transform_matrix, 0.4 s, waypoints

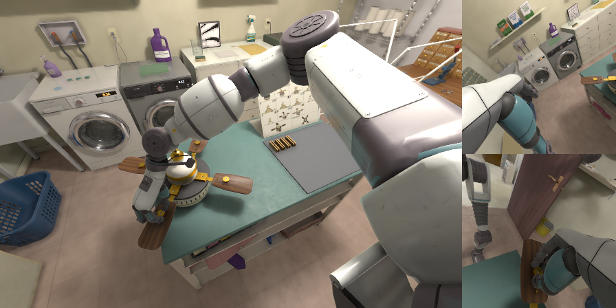R 497 68 122, 0 -1 -100, -56 83 -1, 13, tips 20 41 153, 35 74 155, 9 75 154. L 454 476 558, 0 0 -100, -100 0 0, 119, tips 21 14 152, 30 -130 154, 6 -130 154. Base. Head -25 46. Camera 153 -35 681, 63 -29 -72, -42 -91 0
right matrix: -0.829 -0.560 0.001 0.497 -0.560 0.829 -0.011 0.068 0.005 -0.010 -1.000 0.122; gripper: 0.013; thumb: 0.020 0.041 0.153; index: 0.035 0.074 0.155; middle: 0.009 0.075 0.154
left matrix: -0.001 -1.000 0.003 0.454 -1.000 0.001 0.000 0.476 0.000 -0.003 -1.000 0.558; gripper: 0.119; thumb: 0.021 0.014 0.152; index: 0.030 -0.130 0.154; middle: 0.006 -0.130 0.154
base: 0.000 0.000 0.000
head: -0.437 0.804

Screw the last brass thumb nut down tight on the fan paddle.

right matrix: -0.999 -0.044 0.007 0.494 -0.044 0.999 0.004 0.069 -0.007 0.003 -1.000 0.121; gripper: 0.000; thumb: 0.025 0.067 0.144; index: 0.031 0.059 0.149; middle: 0.008 0.065 0.149
left matrix: -0.001 -1.000 0.003 0.454 -1.000 0.001 0.001 0.477 -0.001 -0.003 -1.000 0.558
head: -0.436 0.804
